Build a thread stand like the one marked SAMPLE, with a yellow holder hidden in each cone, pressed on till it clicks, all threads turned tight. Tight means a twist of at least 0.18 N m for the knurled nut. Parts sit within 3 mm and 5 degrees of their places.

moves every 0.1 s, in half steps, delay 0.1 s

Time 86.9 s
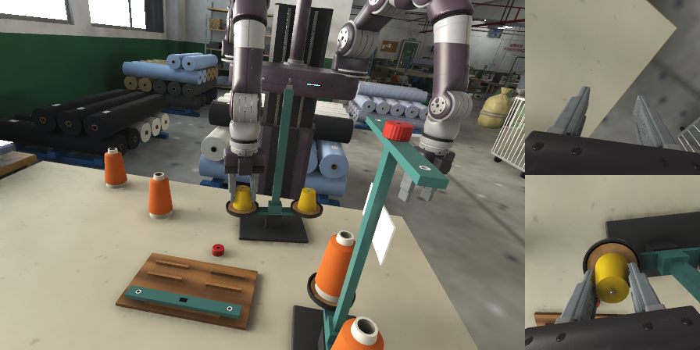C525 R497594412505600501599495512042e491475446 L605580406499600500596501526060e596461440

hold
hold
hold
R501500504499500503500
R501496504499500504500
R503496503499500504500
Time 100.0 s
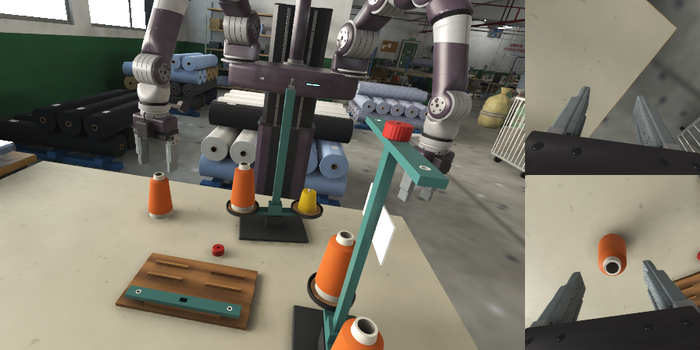C525 R442580421501600501592499460078e456463455 L605580406499600500596501526060e597461440

hold
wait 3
R501500504
hold
R501498502
hold
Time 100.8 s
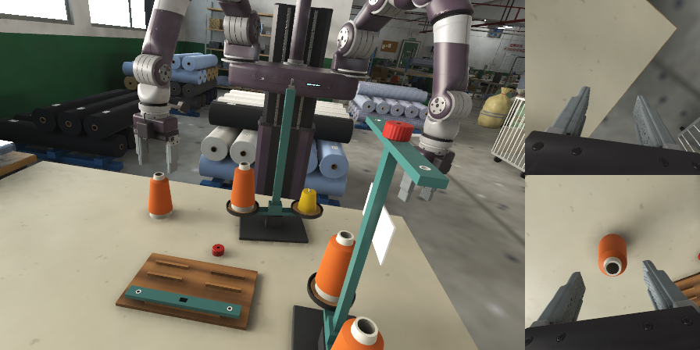C525 R442580421501600501592500461078e456463455 L605580406499600500596501526060e597461440

hold
R501516502
R501534504498502501500
R501548504
R500552500
R500550500
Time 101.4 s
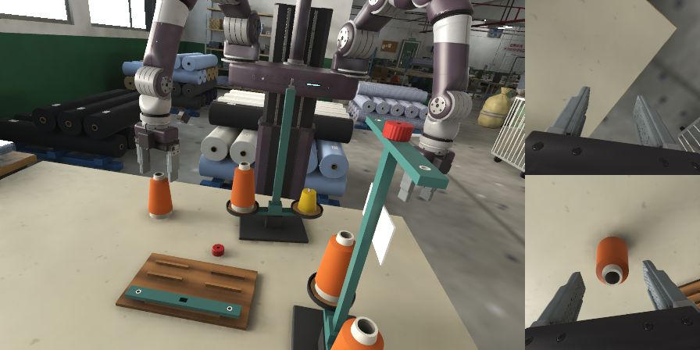C525 R442588421501600500592500460078e456468454 L605580406499600500596501526060e597461440

R498540501
R499528503 L501498502
R501518504
R501508502
hold
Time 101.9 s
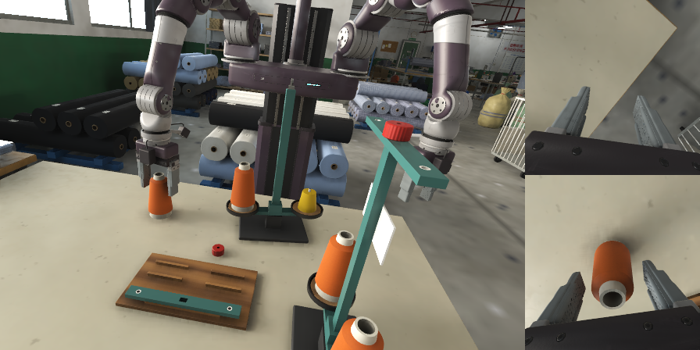C525 R442597421501600500592500460078e455477452 L605580406499600500596501526060e597461440

hold
R501498502500500500460
R501498502500500500460
R501498502500500500460
R501498502500500500490
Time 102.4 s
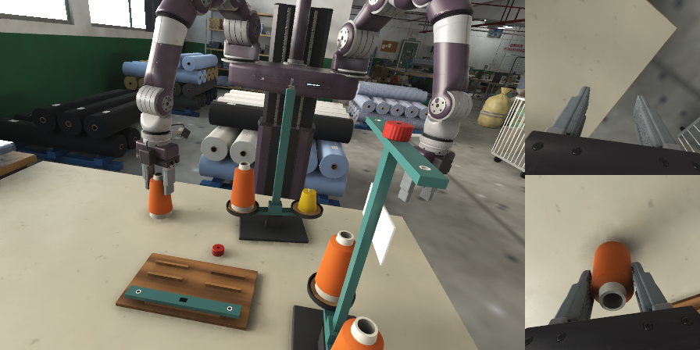C525 R442597421500600500592500460051e455478452 L605580406499600500596501526060e597461440

R501494502500500500490
R499476503500500500490
R503454503
R523436507500498500500
R551430515500494500500
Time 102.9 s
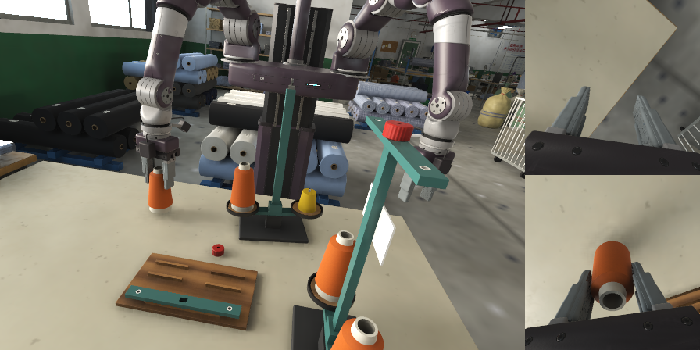C525 R443591421500600500592500460051e456473452 L605580406499600500596501526060e597461440

R576440522500492500500
R593454527501492497500
R600464529501492497500
R600466529501492497500
R600466529501492497500
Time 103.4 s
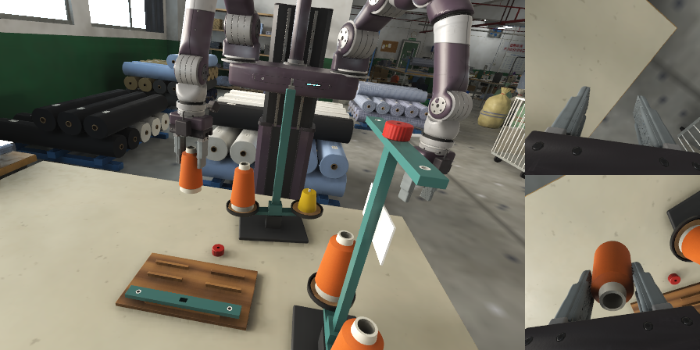C525 R464578427500600500594500466051e469457456 L605580406499600500596501526060e597461440

R600464529501492497500
R600464531501490497500
R600464531501490497500
R600464529501492497500
R600464529501492496500
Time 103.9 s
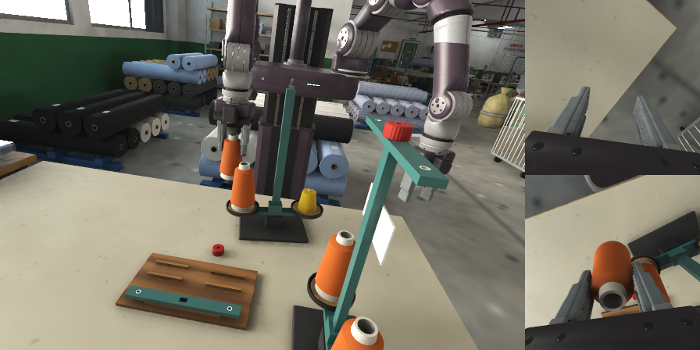C525 R490568434500600500597500474051e486447461 L605580406499600500596501526060e597461440

R600464529499490496500
R600464529499490498500
R599466527501492497500
R601466520501490497500
R598472498501488497500
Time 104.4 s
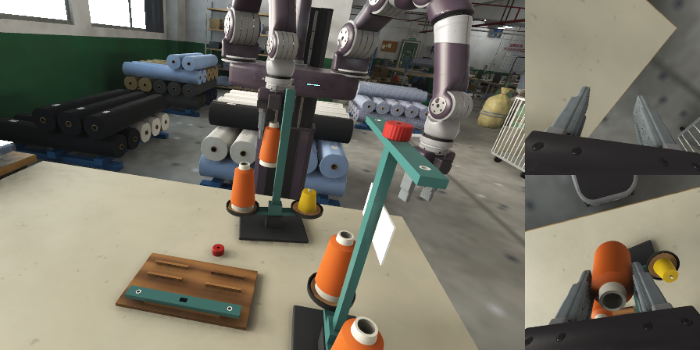C525 R516560441501600500598499481051e502440470 L605580406499600500596501526060e597461440

R591480471501488497500
R571496440501490496500
R551506417499490496500
R533514407499490498500
R522514411497492499500
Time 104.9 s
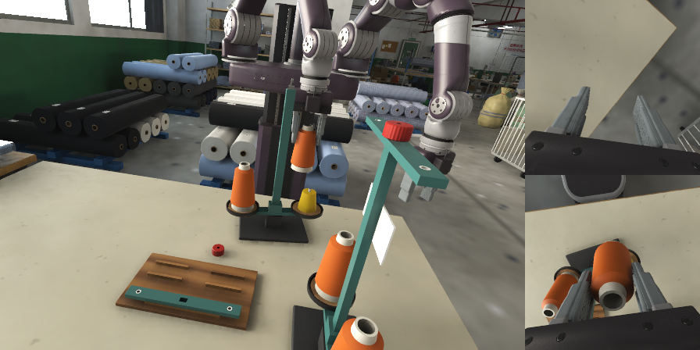C525 R536558427502600501600498491051e513444467 L605580406499600500596501526060e596461440

R514512431497494499500
R508508453497496499500
R503502478
R500498494
hold
